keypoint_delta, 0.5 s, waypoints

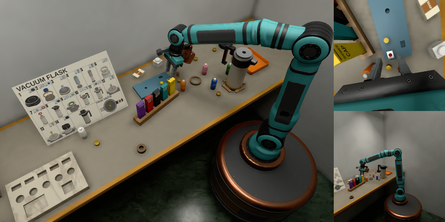R 23 935 950, -17 98 -11, -51 0 86, 40. Camera 1017, 0 80 60, 100 -1 0

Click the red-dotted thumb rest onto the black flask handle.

R500551501499501500498500500
